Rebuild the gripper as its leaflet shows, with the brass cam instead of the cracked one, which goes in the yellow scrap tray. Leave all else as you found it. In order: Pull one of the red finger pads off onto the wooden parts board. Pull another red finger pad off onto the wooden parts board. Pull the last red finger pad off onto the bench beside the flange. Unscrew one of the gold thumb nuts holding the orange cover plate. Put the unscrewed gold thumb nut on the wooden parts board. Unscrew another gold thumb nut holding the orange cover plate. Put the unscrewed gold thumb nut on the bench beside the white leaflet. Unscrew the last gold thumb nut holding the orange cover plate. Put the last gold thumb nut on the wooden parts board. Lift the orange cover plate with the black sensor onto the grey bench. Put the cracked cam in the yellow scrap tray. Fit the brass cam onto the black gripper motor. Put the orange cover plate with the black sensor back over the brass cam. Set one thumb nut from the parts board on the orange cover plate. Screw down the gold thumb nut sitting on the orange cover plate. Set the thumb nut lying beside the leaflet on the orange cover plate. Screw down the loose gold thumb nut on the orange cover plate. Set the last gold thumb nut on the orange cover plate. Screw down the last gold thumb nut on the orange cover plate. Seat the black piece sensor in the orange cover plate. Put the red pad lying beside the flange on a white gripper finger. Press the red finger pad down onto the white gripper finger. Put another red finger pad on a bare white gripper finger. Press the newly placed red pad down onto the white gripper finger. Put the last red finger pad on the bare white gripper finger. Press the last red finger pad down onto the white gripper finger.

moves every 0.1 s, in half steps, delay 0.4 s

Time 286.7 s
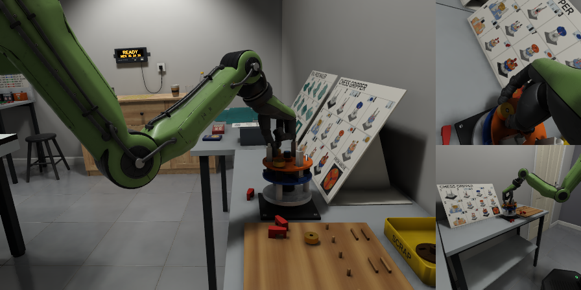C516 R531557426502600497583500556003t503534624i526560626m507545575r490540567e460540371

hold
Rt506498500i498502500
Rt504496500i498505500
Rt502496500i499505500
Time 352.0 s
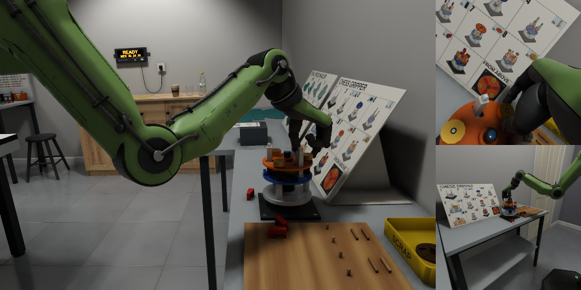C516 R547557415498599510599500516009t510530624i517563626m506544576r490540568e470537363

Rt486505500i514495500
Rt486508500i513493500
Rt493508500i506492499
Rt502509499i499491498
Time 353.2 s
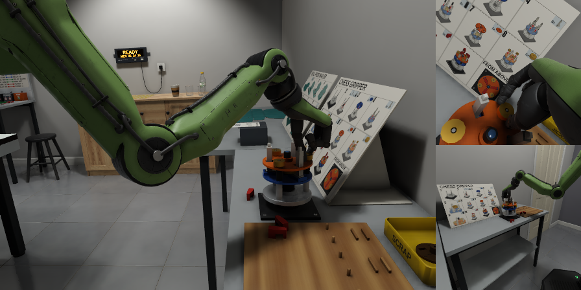C516 R547557415498599510599500516002t502534625i528558625m506544576r490540568e470537363

Rt511508497i494493497
Ri495492497
Rt507509498
Rt506505499i498496499
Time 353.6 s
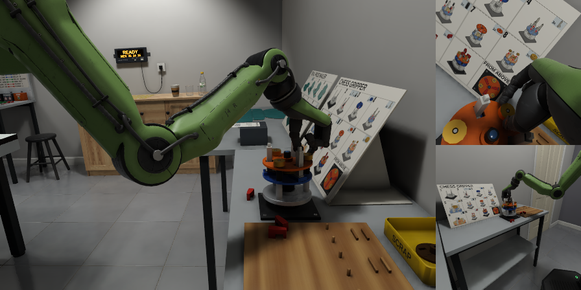C516 R547557415498599510599500516006t506531625i524561625m506544576r490540568e470537363

Rt506498500i499502500
Rt506494500i499506500
hold
hold
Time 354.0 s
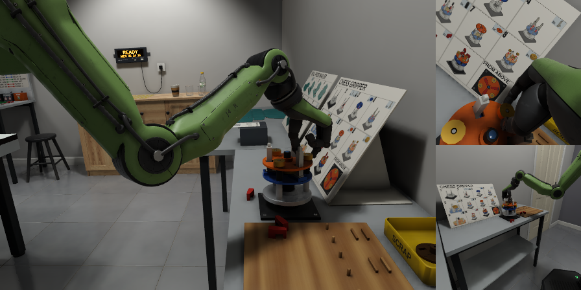C516 R547557415498599510599500516009t509530624i516563625m506544576r490540568e470537363

hold
hold
hold
Rm500499499r500500499
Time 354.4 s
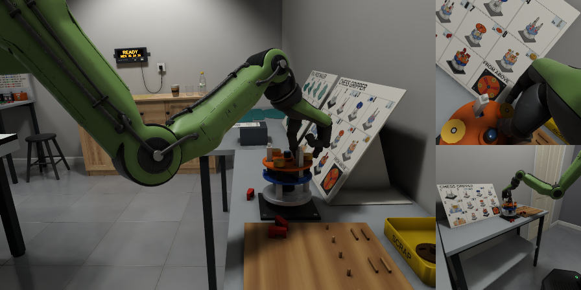C516 R547557415498599510599500516016t515525624i515568625m506544576r490540568e470537363

Rt500501500m500499498r500500498
Rt500499500i500502500
hold
R500502500i500502500
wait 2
Rt500499501
R500502500
Rt500498501
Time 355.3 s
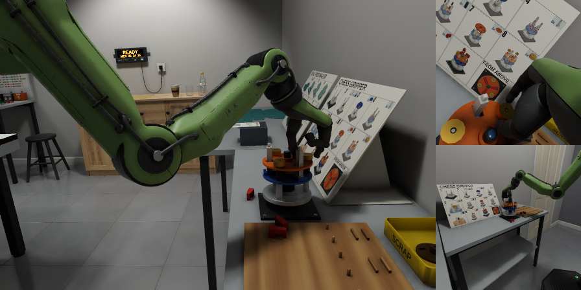C516 R547557415498599510599500516019t515523624i515571625m506543575r490540566e470537363

hold
Rt500498500
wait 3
Rt500497500
hold
Rt500503500i500496500
Rt500504500i500495500
Ri500495500
Rt500505500i500495500
Rt500504500i500495500
Rt500504500i500499500
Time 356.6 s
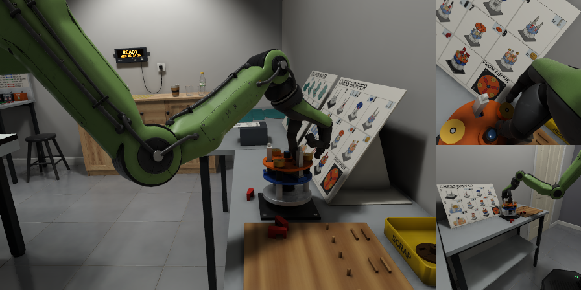C516 R547557415498599510599500516019t515523624i515571625m506543575r490540566e470537363

Rt500502499i500497499
Rt500506499i501492498m500500498r500500498
R500502500t501511497i502487496m500500497r500500497
R500504500t501513497i502486496m500500497r500500497
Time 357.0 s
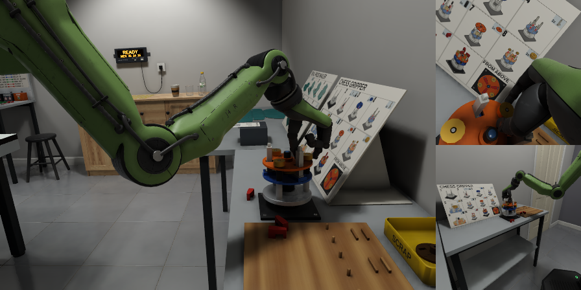C516 R547557415498599510599500516012t515527625i515566626m507543574r490540566e470537363

Ri502486496m500500497r500500497
Rm500500497r500500497
Rm500500497r500500497
Rm500500497r500500497
hold
Rm500500497r500501497
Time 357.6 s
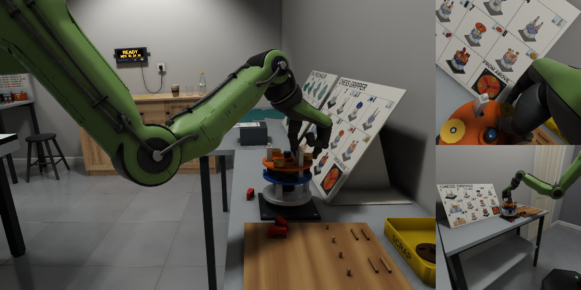C516 R547557415498599510599500516010t515528624i515564625m507543571r490540563e470537363

hold
Rm500500497r500501498
hold
Rm500501498r500501499
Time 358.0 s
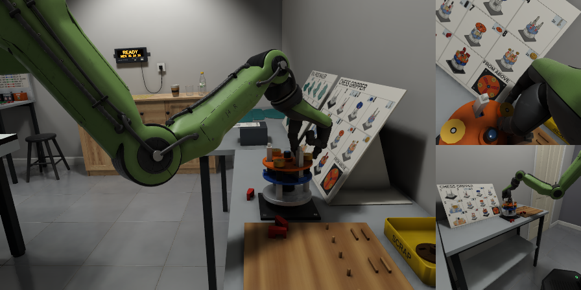C516 R547557415498599510599500516010t515528624i515564625m507544567r490541559e470537363

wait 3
R500500500t501506498i501493498
Rt501500500i500499500
Rt500498500i500501500
Rt500497500i500503500
Rt500496500i500504500
hold
Rt500497500
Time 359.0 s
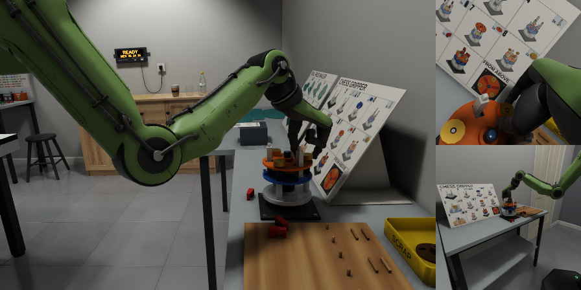C516 R547557415498599510599500516012t515527624i515565626m507545563r490542556e470537363

Rt500497500i500501500
R500494500
R500482500
R498468500
R492460501t500501500m500499505r500499504
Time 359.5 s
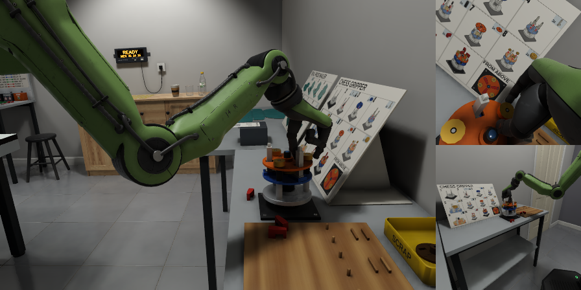C516 R547557415498599510599500516018t515524624i515569626m507545563r490542556e470537363

R480460502496492500500m500500506r500498506
R464466503490480497500m500500506r500498508
R456472505486472497500
R454478504486472497500m499500502r500500504
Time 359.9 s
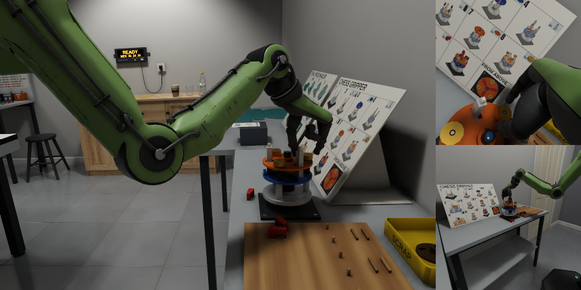C516 R547554415499599510599500516020t515522624i515570626m507545563r490542556e471536363

R465486505490480499500m499500502
R484496503
R498500502500498500500m500500502
R500500502m500500502
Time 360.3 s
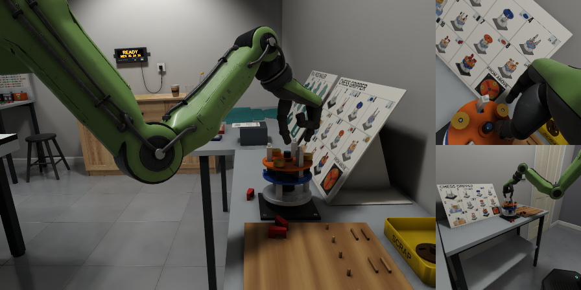C516 R541546415499600504596499528019t515523624i515570626m507544570r490540564e470537365

Rm500500502
Rt500504500i500494500m500500502
hold
Rt500504500i500494500
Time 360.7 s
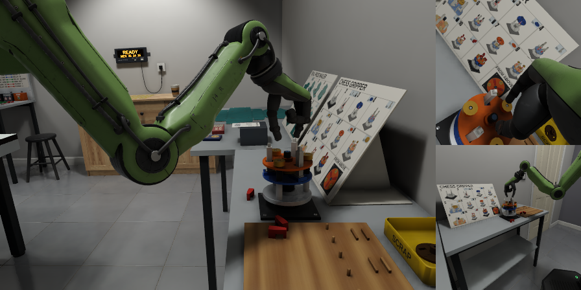C516 R537545415500600500593500536019t515523624i515570626m506544572r490540566e468537366

Rt500504500i500494500
Ri500494500
Rt500504500i501493500
Rt500504500i501493499
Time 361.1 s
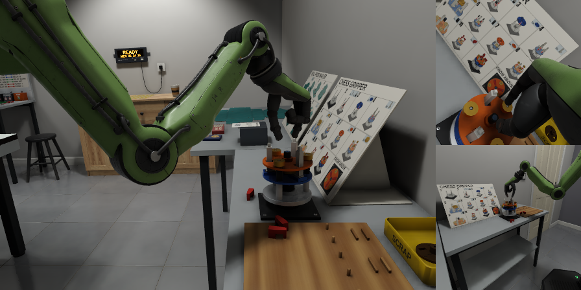C516 R536545416500600500593500536013t515526624i515565626m506544574r490540566e468537366

Rt500504500i501493500
Rt500504500i501494500
Rt500504500
Rt500504500i500497499
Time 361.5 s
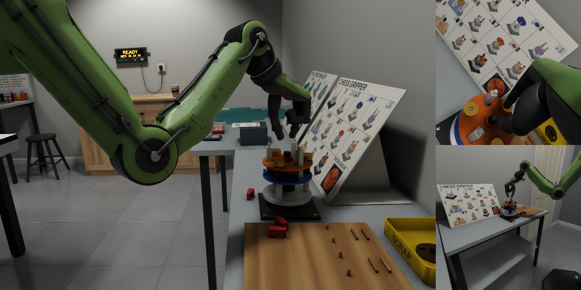C516 R536545416500600500593500536004t515531624i516557626m506544574r490540566e468537366

Rt500504500
R500504500t500504500
R500512500t500504500
R500518500t500505500
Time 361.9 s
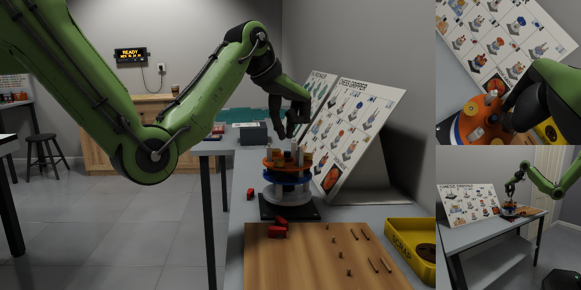C516 R536545416500600500593500536000t515535624i517552626m506544574r490540566e468537366

R498520500500498500500t500504500
R498520500t500506498i501494498m500500499
R500520500t500505498m500500497r500500497
R500516500
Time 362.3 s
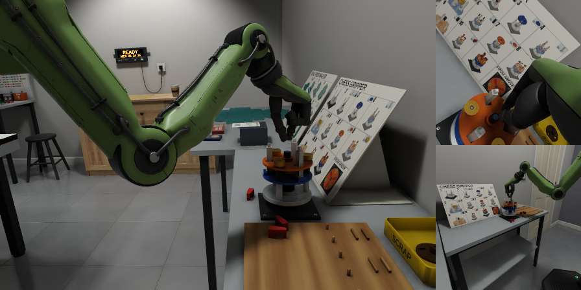C516 R536546416500600500593500536000t515539625i517552626m506544574r490540566e468538366

Rm500500497r500500497
Rm500500497r500501497
hold
Rt501504499i501495499m500500498
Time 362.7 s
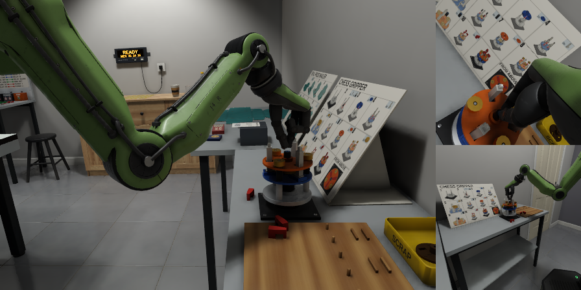C516 R536550416500600500593500537000t515540624i517551625m506544572r490541564e466539365

R500502500
R500506502
R500510502t500504498
R500510500
R500510500t500504498
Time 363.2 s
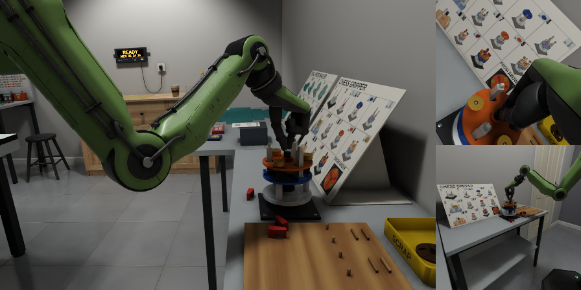C516 R536551416500600500593500537000t515540624i517551625m506544569r490541561e466539364

R498514500
R498518498498498502500t500504499
R498522498t501507498i501493498
R498524498m500500501
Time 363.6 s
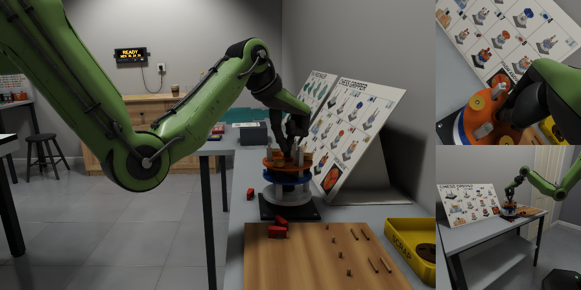C516 R536552416500600500593500537000t515539624i517551625m506544568r490541561e465539364

Rt501507498
R498516498t501509498i501492497
R498510498t501509498
R498502498
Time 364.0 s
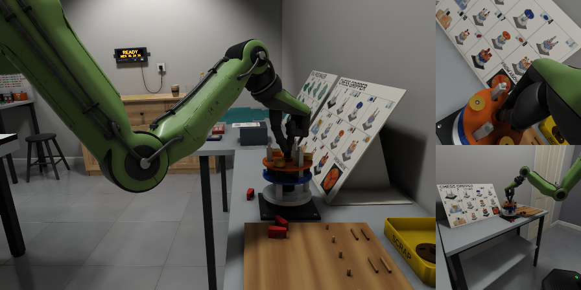C516 R537553416501600501593499538000t515540624i517551625m506544568r490541561e465539364

R498492498500502502500
R498488498t500504499i500499500r500500501
Rt501505499m500500502r500499502
Rm500500503r500499503
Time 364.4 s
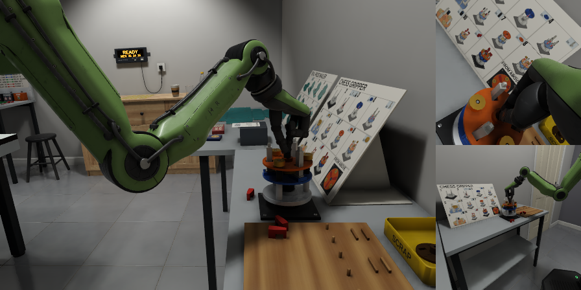C516 R537553416501600500593499538000t515539624i517549625m506544569r490541561e465539364

Rt502513496i502490496m500500502
Rt502515495i503487495m500500498r500500499
Rt502516495i503486495m500500497r500500497
R500492500t502511496i501490496r500500498
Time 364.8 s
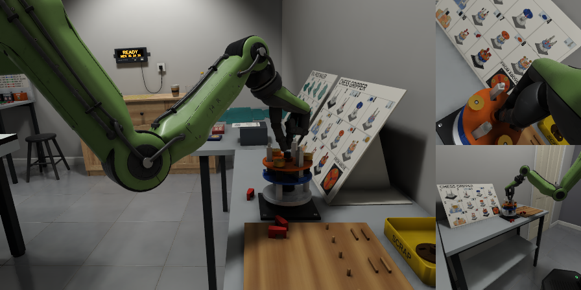C516 R536551416500600500593500537000t514539625i517550625m506544570r490541562e466539364

R500476500t501496499i498501499m500500502r500500501
R500462502t500479500i497518501m500500505r500500504
R498454502500502500500t500475500i499527500r500500505
R492460505498496500500i497524500m500500503
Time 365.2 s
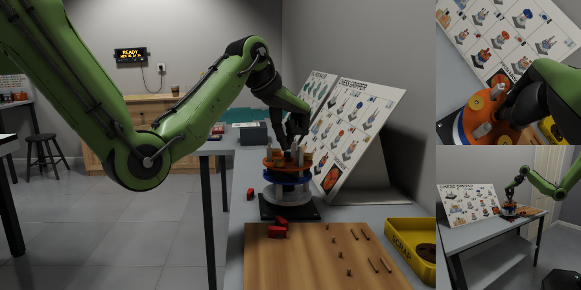C516 R536551416500600500593500537000t515542624i520551626m506544570r490541562e466539364

R483470513496484496500
R477486518493474491500t500497500i498503500
R473500518491468489500i499500500
R470510520489466489500
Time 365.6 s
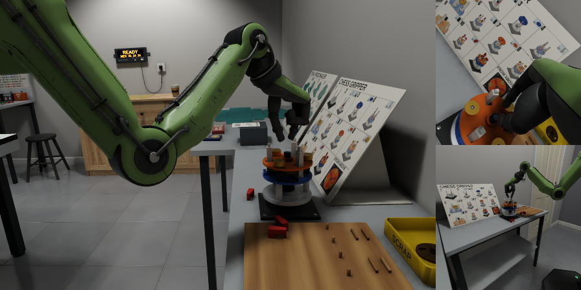C516 R536544416500600500593500537013t515527625i518565626m506544573r490540565e468537366

R470514522489466489500
R470516522491466489500
R468516522491466489500
R468516520489466489500
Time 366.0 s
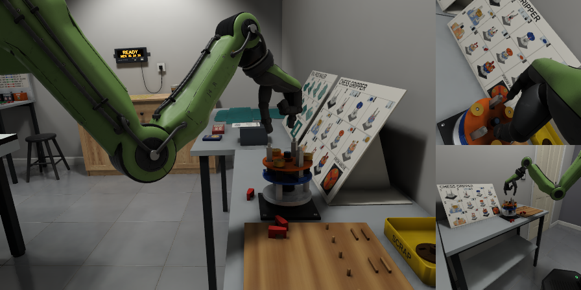C516 R532541419506600496586497551029t515516624i515577626m506544574r490541566e466538369

R470520520489466489500
R473522518489466487500
R475522516489466487500
R477522516487468487500
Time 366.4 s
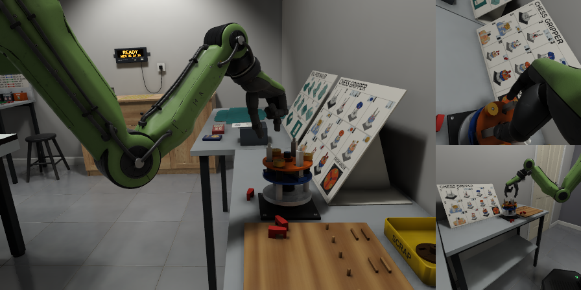C516 R525544423517598490567496574029t515516625i515577626m506544574r490541566e457541373

R477526514487468489500
R477546514491476491500
R477576516498488498500
R481598513
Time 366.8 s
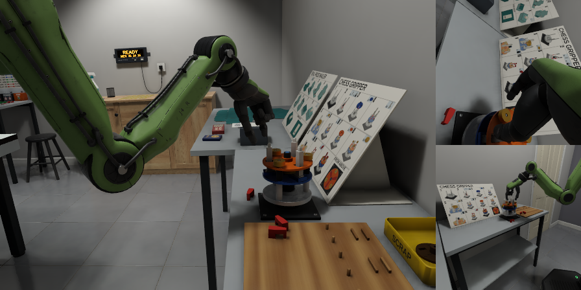C516 R521548426527595487550497587029t515516625i515577626m506544574r490541566e451543374

R489604507
R496592504502502500500
R498572500
R498544500500502500500
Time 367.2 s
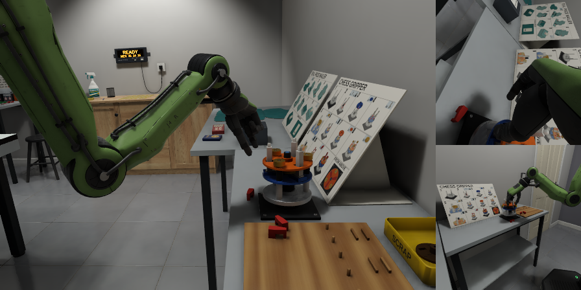C516 R517558429535593487534501594029t515516625i515577626m506544574r490541566e443545374

R498518500
hold
hold
hold
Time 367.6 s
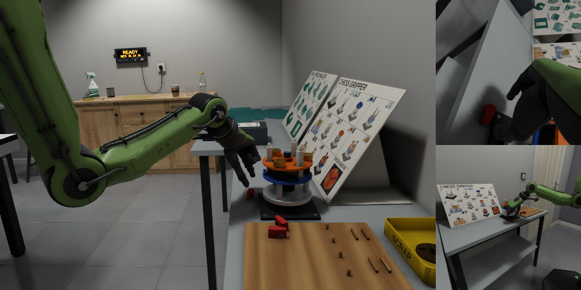C516 R515578430534593487535500594029t515516625i515577626m506544574r490541566e436546370

R500512500500500498500
R500522500
R500526500
R500522500
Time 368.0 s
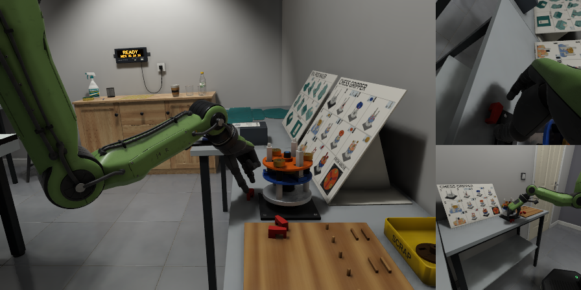C516 R515579430534593487535500594029t515516625i515577626m506544574r490541566e436546370

R500518500
R500512500
R500506502
hold
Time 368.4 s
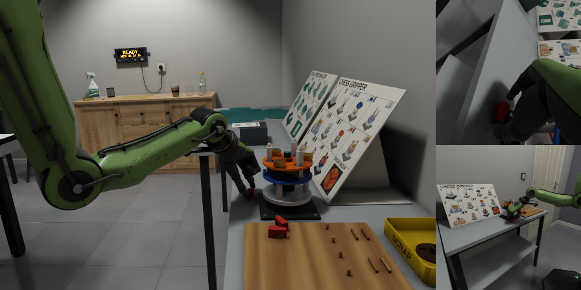C516 R515584430535593487535500594029t515516625i515577626m506544574r490541566e435547369

hold
R500500500
Rt500505500i500495500
Ri500494500
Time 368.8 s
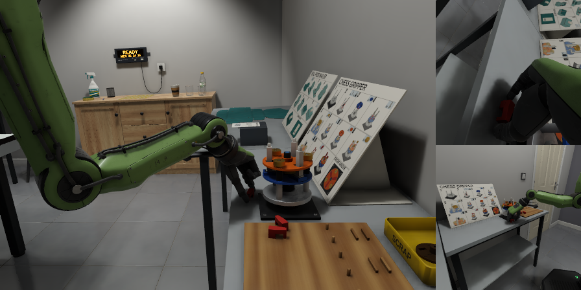C516 R515586430535593487535500594029t515516625i515577626m506544574r490541566e435547369

Rt500505500i500494500
Rt500505500i500494500
Rt500505500i500494500
Rt500505500i500494500
Rt500503499i500496499
Rt500508498i501491497m500500498r500500498
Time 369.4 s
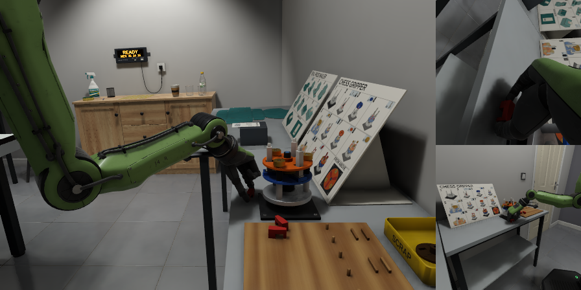C516 R515586430535593487535500594022t515521625i515572626m506544574r490541566e435547369

Rt501513497i502486496m500500497r500500497
Rt501515496i502486496m500500497
Rt501515496i502486496m500500497r500500497
Rm500500497r500500497
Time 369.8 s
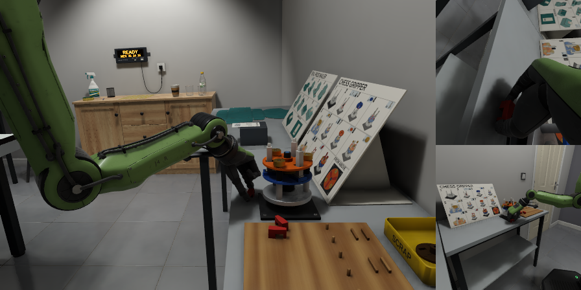C516 R515586430535593487535500594018t515523625i515569626m506544574r490541566e435547369

R500498500m500500497
R500492500m500500497r500500497
R500482500
R500460500500498500500m500500497r500501497
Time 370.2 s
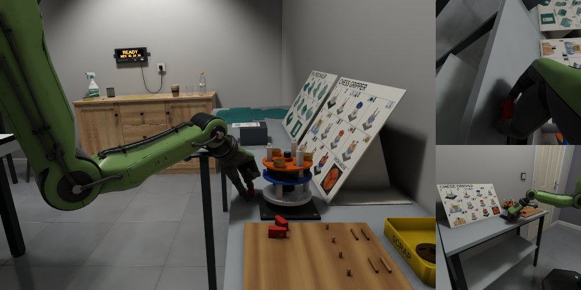C516 R515586430535593487535500594016t515524624i515567625m506544570r490541563e435547369

R500438500
R502416500500498500500m500500497r500501498
R504400498500498500500
R516394497498498498500m500501498r500501498
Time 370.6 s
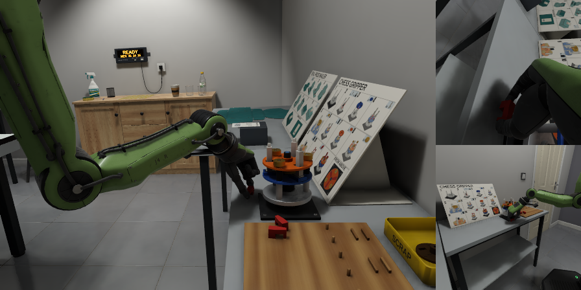C516 R515583430535593487535500594016t515524624i515567625m506544567r490541559e435547369

R529398492498502500500
R549408486498512500500
R568416481502522502500
R580428478502526502500
